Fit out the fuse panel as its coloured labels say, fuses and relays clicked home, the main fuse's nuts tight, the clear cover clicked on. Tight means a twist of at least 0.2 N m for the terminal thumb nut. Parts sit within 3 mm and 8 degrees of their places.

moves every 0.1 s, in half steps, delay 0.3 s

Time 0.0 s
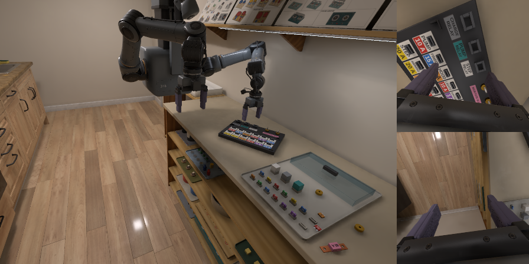C528 R495575437500600500589500546094e432503482 L582619522500600500589500546094e594531591

hold
B501498496
B504492486
B508484473
B511476460
B514470449
B516464440
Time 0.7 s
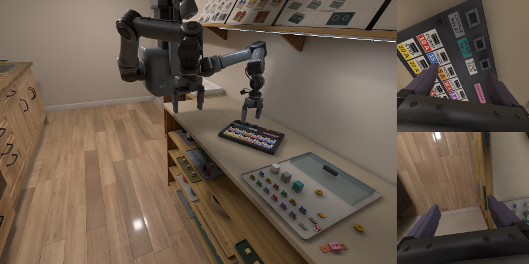C528 R487575433500600500591500542094e426503480 L578619514500600500591500542094e592531583

B517460433
B518457428
B519456426
B517456427
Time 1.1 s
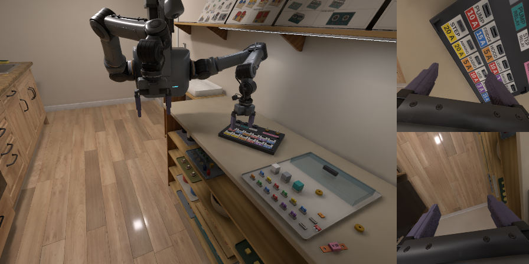C528 R450574416500600500597500525094e398503474 L553619480500600500597500525094e580530546

B515458431
B514461436
B514467444
B512474455
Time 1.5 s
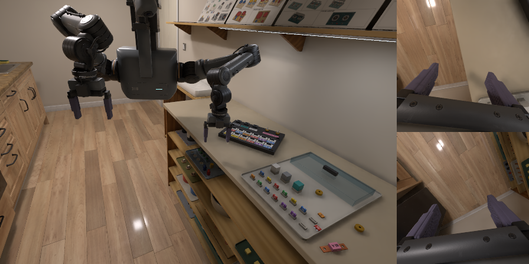C528 R400574407500600500600500503094e363503474 L515619446500600500600500503094e556530504

B509481467
B506488480
B502495492
hold
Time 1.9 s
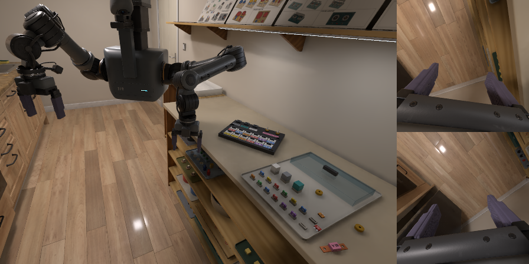C528 R367574406500600500599500489094e340503479 L487619428500600500599500489094e536530480

hold
hold
hold
hold
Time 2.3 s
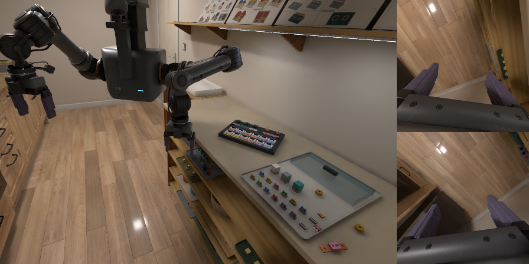C528 R365575407500600500599500487094e338503479 L485619427500600500599500487094e534530478

L503500500500500500460
L521498495497496500460
L543496489494492501460
L563494481492490501500
L578492477490488500460
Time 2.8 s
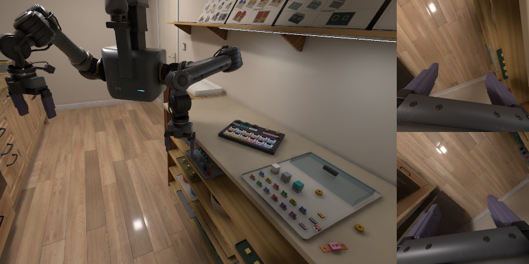C528 R364574407500600500599500487094e338503479 L486619426500600499599500488094e535531479

L593490473488484499460e536528545
L605490469486482500462e536530550
L611490468484482498500
L611490468485482497500
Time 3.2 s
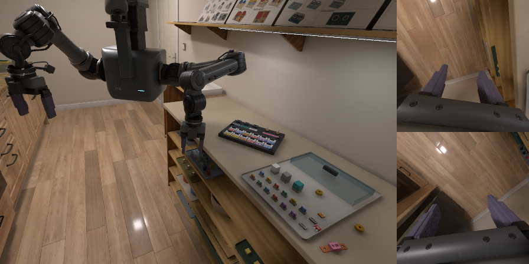C528 R364575407500600500599500487094e338503479 L503617422499600492600500498046e543537488

L609490467485482497500
L612492467485480497500
L612492467485480497500e513538519
L612492467485482497500e510534514
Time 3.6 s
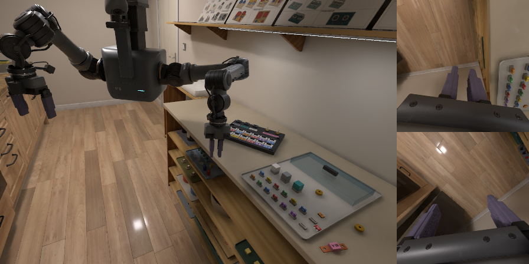C528 R364575407500600500599500487094e338503479 L527615414502598481599500512022e549545496

L614496468486482495500
L612496467485482494500
L612498467485482494500
L611502468485482494500
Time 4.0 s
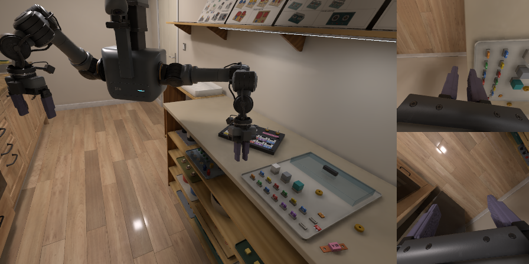C528 R365575407500600500599500487094e338504479 L552613408507595471597501526022e551552499

L600508470487482494500
L582514475487484494500
L556520481489488495500
L533524489493492495500
